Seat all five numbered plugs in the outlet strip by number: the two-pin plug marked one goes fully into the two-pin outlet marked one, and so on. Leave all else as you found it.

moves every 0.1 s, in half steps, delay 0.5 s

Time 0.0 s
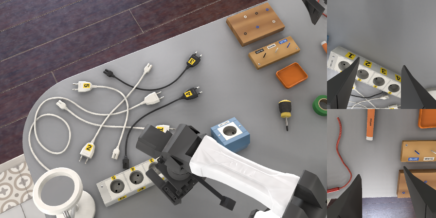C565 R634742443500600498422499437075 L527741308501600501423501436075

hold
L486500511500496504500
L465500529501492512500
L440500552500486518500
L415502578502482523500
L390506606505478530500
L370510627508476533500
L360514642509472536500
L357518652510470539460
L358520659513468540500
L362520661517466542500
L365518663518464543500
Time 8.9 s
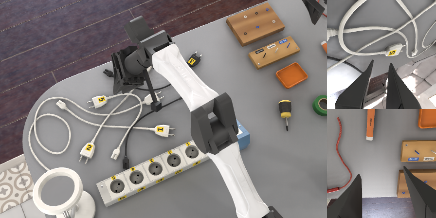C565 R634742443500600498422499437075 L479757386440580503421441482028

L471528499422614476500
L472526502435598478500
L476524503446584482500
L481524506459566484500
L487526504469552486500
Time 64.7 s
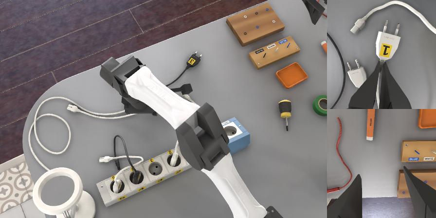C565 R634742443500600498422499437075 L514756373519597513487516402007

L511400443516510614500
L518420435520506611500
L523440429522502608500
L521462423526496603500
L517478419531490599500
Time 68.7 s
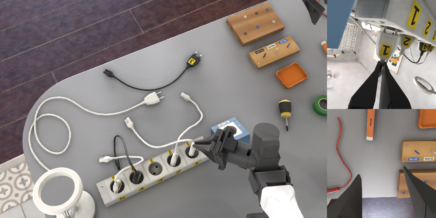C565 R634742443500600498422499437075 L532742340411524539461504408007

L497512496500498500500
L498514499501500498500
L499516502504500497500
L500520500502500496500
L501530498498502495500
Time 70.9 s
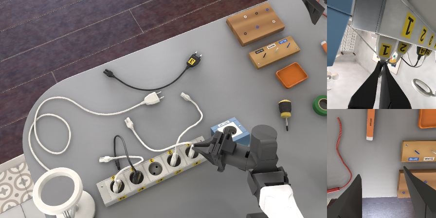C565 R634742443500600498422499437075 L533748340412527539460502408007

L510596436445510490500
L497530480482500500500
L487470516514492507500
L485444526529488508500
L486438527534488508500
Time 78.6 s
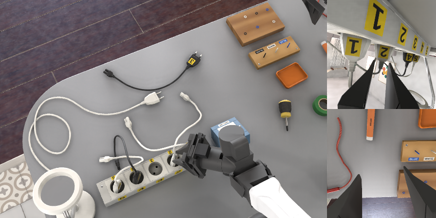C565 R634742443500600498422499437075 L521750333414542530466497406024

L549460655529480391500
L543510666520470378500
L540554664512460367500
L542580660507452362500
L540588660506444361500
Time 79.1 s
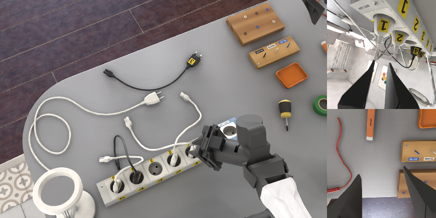C565 R634742443500600498422499437075 L530734341422549538464515408024

L535586659505438363500
L527582658505432368500
L518578655503430371500
L511578645501432379500
L508578630498436389500
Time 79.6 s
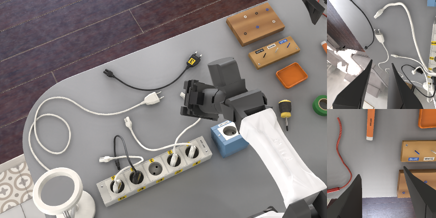C565 R634742443500600498422499437075 L532734371454581537494539408032

L505576610496444406500
L502572589497454422500
L503570560495466439500
L504566536494476454500
L504554518
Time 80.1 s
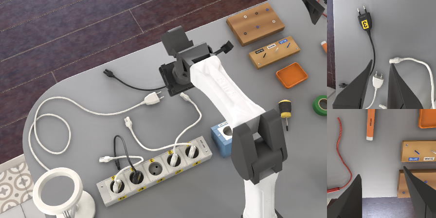C565 R634742443500600498422499437075 L532748398500594533545529415032

L503540508496488478500
hold
hold
hold
hold
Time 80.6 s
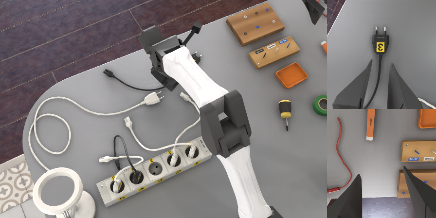C565 R634742443500600498422499437075 L532761412526590534568508427032

L498524504502502496500
L498536504504506497500
L498546504
L499554502
L499556497502506496500
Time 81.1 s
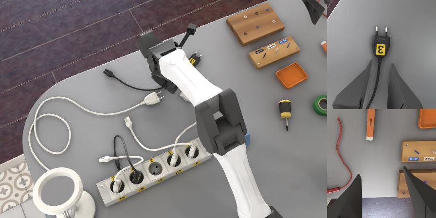C565 R634742443500600498422499437075 L533763412530589533570503429032

L500554496
L500548496
L500542496500502496491
L500544496
L503548495498502495500
L503546495
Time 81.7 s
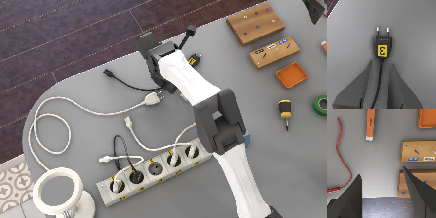C565 R634742443500600498422499437075 L533767413530589534569504428032

hold
hold
L501544494495502497477
hold
L501544494
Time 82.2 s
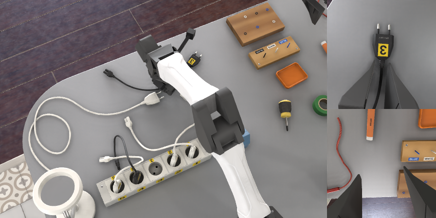C565 R634742443500600498422499437075 L532769413531588535568505427023

hold
hold
hold
L498490495496502503500
L493440496501504507500
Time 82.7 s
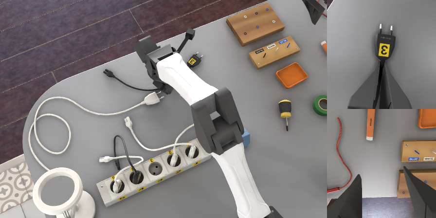C565 R634742443500600498422499437075 L533769413532588535568505427008

L479402496508510520500
L460370495516516535500
L440352481525522553500
L427342458530526569500
L413332438532528582500
L407334423532530591500
L404346415529528598500
L405358413524528602500
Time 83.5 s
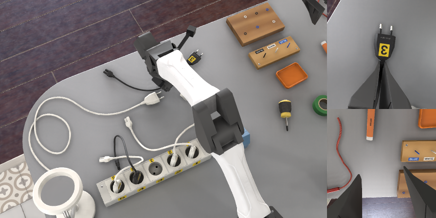C565 R634742443500600498422499437075 L531761413527589536565511424008

L410370404518526606500
L414376396510526608500
L418386384503524609500
L423400373493522611500
L430426359480520609500
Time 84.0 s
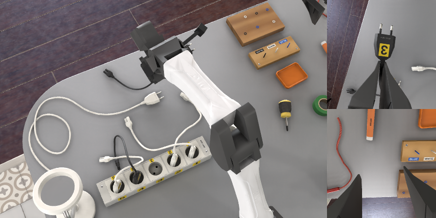C565 R634742443500600498422499437075 L519735402497587550543546422008

L439454347469518605500
L446482338456516599500
L452502330446512596500
L458514323439510593500
L464518320435506588500
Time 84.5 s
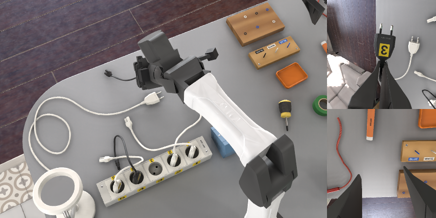C565 R634742443500600498422499437075 L509718383461574555504561421008

L470518321436502586500
L476520326439500581500
L484536346447498569500
L491554372456498556500
L493572409467498539500
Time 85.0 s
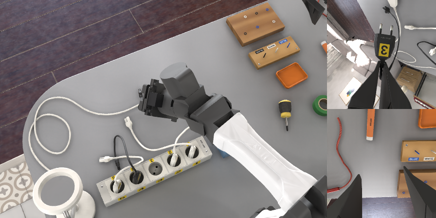C565 R634742443500600498422499437075 L505721356434562542475534410008

L492580440474498525500
L490572466483498516500
L489556481492498512500
L487532491497498510500
L487520495
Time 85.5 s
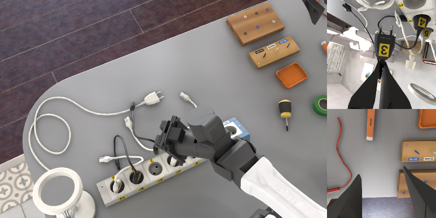C565 R634742443500600498422499437075 L506731331417548527468498405008

hold
hold
L491504495
hold
hold
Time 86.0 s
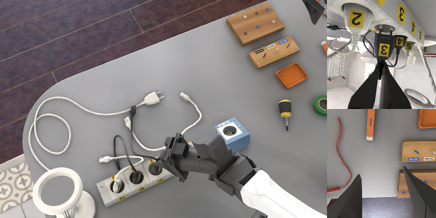C565 R634742443500600498422499437075 L507742327415547524467489406008

L494508495
L493512496
L491514495
L491516495
L493514496
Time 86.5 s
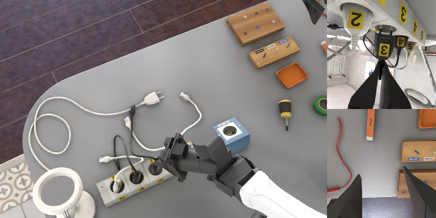C565 R634742443500600498422499437075 L506742327415546525467490406008

L493512496
L494512495
L495516493496498503500
L501528489494498499500
L506540483489498495500
L506538483490498493500
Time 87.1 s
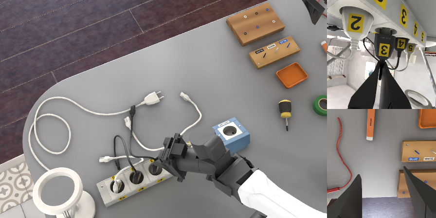C565 R634742443500600498422499437075 L506743328415546525467490406008

L505532485
hold
hold
L522552480486502484500
L538574470481504475500
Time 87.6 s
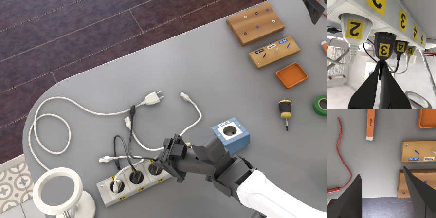C565 R634742443500600498422499437075 L506745328415546525467489406008

L560608452471506460500
L583642434459508448500
L600668418452508440500
L619692399442508430500
L655724363427510414500
L688744333414510400500
L700746324410510396500
L691732332412510399500
L637678381433508425500
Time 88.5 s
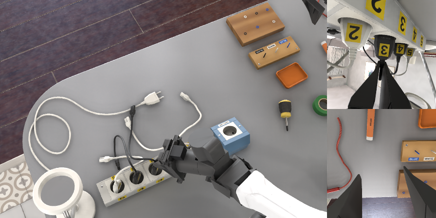C565 R634742443500600498422499437075 L507748327416549525466490406008

L575618433459506457500
L519534476486502488500
L477458511511498514500
L460420525522496527500
L460410531525496531500
L476448521516498517500
L493486510504500505500
L497496505501500503500
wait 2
L495494504501500503516
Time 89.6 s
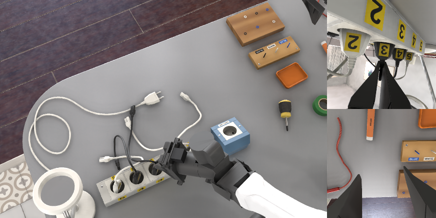C565 R634742443500600498422499437075 L506748328415546526467492406008

L498492504
L511492492498496499500
L526490480494492495500
L548480468491492491500
L563466460488494492500
L563434460494496495500
L556402466496496498500
L542384474500496500500
L531376482500496500520
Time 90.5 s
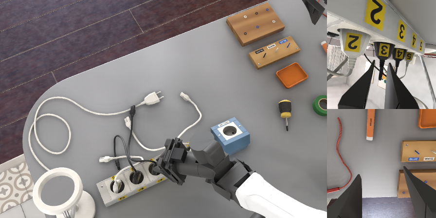C565 R634742443500600498422499437075 L507748327415546526467491406024

L524386488500496500500
L519402489498496499500
L514424489
L512442490496496498500
L506462492
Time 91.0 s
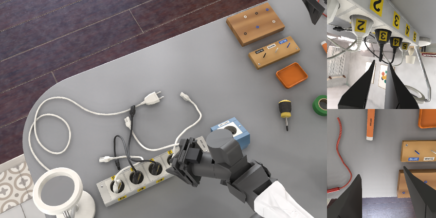C565 R634742443500600498422499437075 L515735325415546526466492406026

L505478494
hold
L503492495
hold
L502490496500498500500
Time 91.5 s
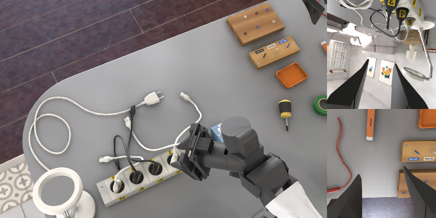C565 R634742443500600498422499437075 L517719325414544527467494406044

hold
hold
hold
hold
hold
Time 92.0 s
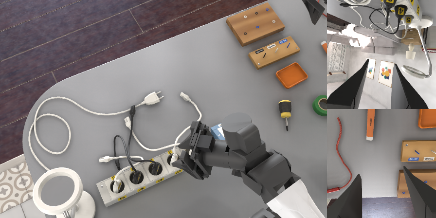C565 R634742443500600498422499437075 L518718324415546526467492406044

hold
hold
hold
hold
hold
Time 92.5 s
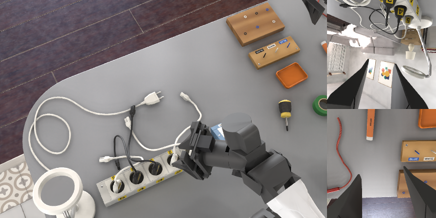C565 R634742443500600498422499437075 L518718324415546526467492406044

hold
hold
hold
hold
hold
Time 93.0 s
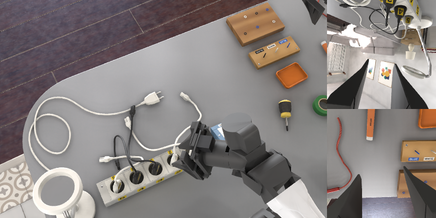C565 R634742443500600498422499437075 L518718324415546526467492406044

done
